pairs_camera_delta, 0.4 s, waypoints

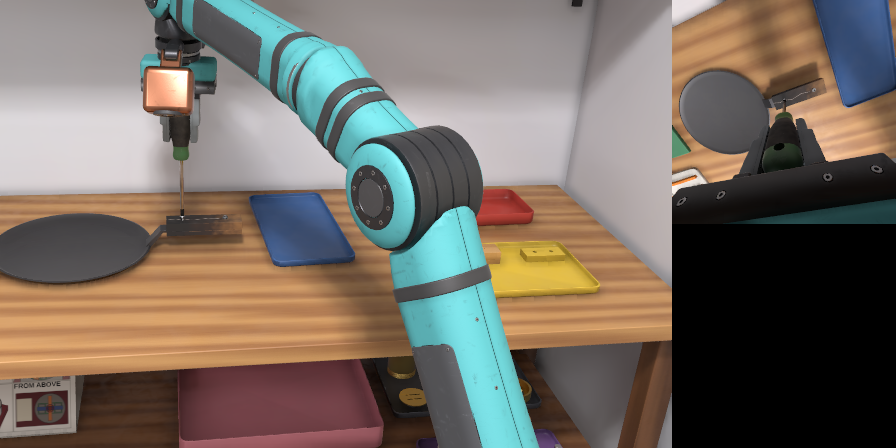R -246 -143 1325, -6 90 44, 100 3 8, 32. Camera 636, 6 -91 -42

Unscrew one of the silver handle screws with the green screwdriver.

position x=+7 y=-11 z=-5 rotation rx=-0.9 ry=+13.5 rz=+6.5 grip=-10
